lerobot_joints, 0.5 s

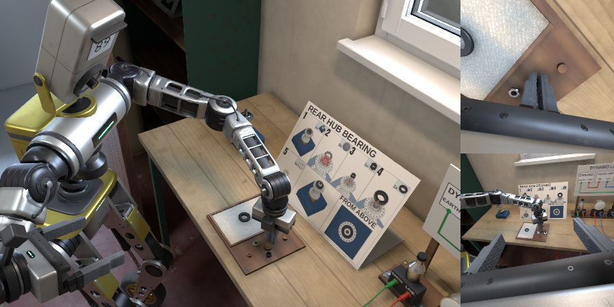R joints 16 64 48 103 -50 97 -32, 321 -373 441, 47 84 -26, 88 -46 10, 110. L joints 77 7 -92 53 -98 79 122, 549 46 22, 0 0 -100, 97 -26 1, 5. Torso joints 418. Base. Camera 664 -742 1019, -22 73 -65, 96 29 0
{"right_j1.pos": 15.9, "right_j2.pos": 64.0, "right_j3.pos": 47.5, "right_j4.pos": 102.8, "right_j5.pos": -50.2, "right_j6.pos": 97.3, "right_j7.pos": -31.9, "right_grip.pos": 100, "left_j1.pos": 77.0, "left_j2.pos": 7.2, "left_j3.pos": -91.5, "left_j4.pos": 53.1, "left_j5.pos": -98.5, "left_j6.pos": 79.5, "left_j7.pos": 121.8, "left_grip.pos": 4, "t1.pos": 417.9, "forward.pos": 0.0, "left.pos": 0.0, "turn_left.pos": 0.0}

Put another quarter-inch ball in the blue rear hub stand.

{"right_j1.pos": 15.9, "right_j2.pos": 64.0, "right_j3.pos": 47.6, "right_j4.pos": 102.9, "right_j5.pos": -50.2, "right_j6.pos": 97.3, "right_j7.pos": -31.8, "right_grip.pos": 100, "left_j1.pos": 80.0, "left_j2.pos": 13.1, "left_j3.pos": -91.0, "left_j4.pos": 63.7, "left_j5.pos": -99.1, "left_j6.pos": 81.2, "left_j7.pos": 130.3, "left_grip.pos": 0, "t1.pos": 417.9, "forward.pos": -0.1, "left.pos": 0.0, "turn_left.pos": 0.0}
